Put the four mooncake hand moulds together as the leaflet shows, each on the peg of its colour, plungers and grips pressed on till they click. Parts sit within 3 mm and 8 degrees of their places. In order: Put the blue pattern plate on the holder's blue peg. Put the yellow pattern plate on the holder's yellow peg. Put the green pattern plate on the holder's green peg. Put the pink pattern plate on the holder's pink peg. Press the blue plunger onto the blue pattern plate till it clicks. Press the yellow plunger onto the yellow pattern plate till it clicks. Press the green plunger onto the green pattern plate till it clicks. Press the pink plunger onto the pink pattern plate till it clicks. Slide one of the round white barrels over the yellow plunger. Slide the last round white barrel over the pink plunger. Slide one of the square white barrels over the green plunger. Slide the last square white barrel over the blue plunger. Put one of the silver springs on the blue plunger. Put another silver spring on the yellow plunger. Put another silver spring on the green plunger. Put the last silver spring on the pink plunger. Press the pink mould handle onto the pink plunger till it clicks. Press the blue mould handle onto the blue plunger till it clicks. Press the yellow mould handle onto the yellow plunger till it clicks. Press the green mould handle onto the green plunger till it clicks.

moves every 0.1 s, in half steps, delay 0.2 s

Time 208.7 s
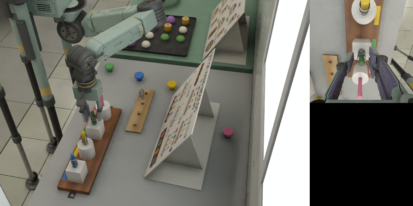C544 R437738487500600500402500518034e491684560

R529432537
R550460561e521502569
R562494575
R563518578
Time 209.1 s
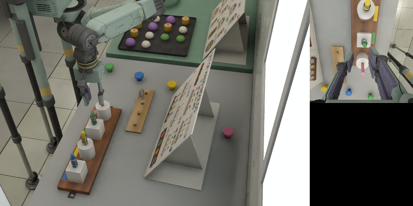C544 R442722492500600500402500518034e490678565

R563530578
R563536578
R561540577
R561540577e496516607
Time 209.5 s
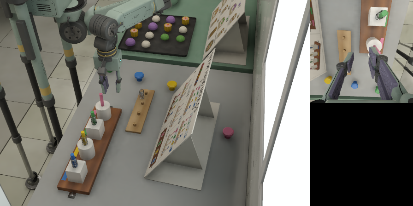C544 R455726509500600499402500518034e496683585

R562538575e487510607
R560536574e486526597
R556538569e482526592
R550534561e472502581
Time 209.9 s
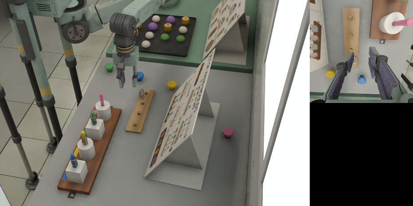C544 R469734526500600500402500518034e496689608

R530530539e478494552
R515528521
R506518506
hold
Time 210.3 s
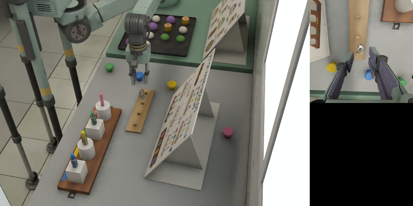C544 R477742537500600500402500518034e491692625

hold
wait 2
R500520500
R499542502
R502554501
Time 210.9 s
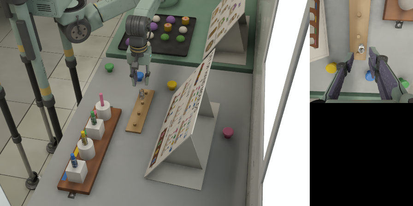C544 R478743537500600500402500518034e491693626

R500556500
R500546500
R500532500
R499518502
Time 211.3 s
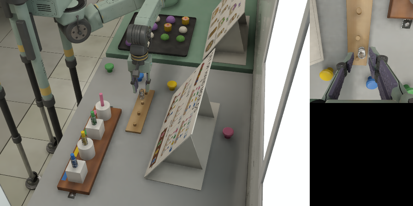C544 R478754537500600500402500518034e492698626

hold
hold
hold
hold
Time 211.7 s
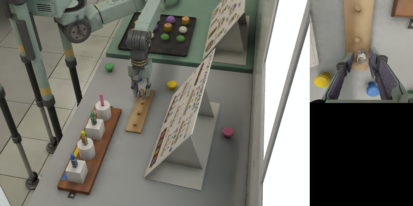C544 R478758537500600500402500518034e492700627

R500500500500500500481
hold
hold
hold
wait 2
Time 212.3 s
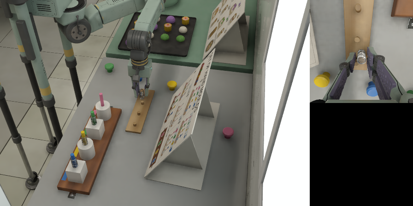C544 R478758537500600500402500518021e492700627

R500496500
R500474500500500500496
R498450496
R483430485
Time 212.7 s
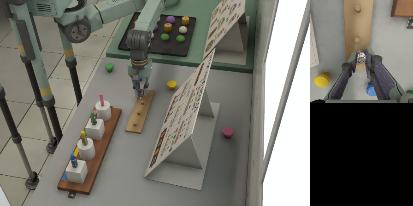C544 R478757537500600500402500518018e492700627

R465420472
R448424462
R437436453
R430444446
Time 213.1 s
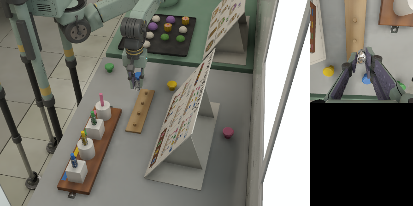C544 R473742533501600500402501518018e492692622

R427450444
R427452444
R427454444e501474409
R432458447e507496408
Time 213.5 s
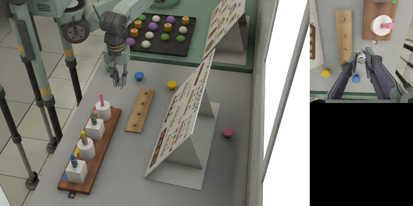C544 R458730522501600500402501518018e493680606

R441468455e497490421
R460488469e493488449
R479506485
R494510494
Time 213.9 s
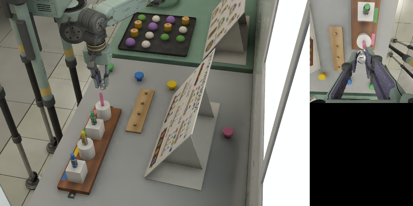C544 R444722511500600500402500518018e492675587

hold
hold
hold
R500510500
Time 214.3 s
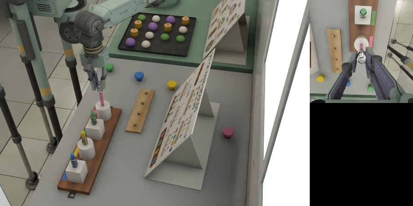C544 R442723510500600500402500518018e492675584

R500520500
R500524500
R500526500
R500534500
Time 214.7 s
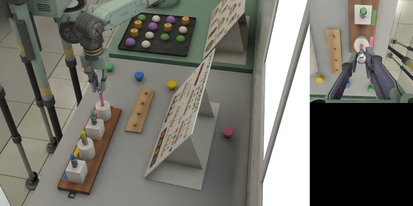C544 R443726510500600500402500518018e492676584

R500540500
R500544500
R500544500
R499534502
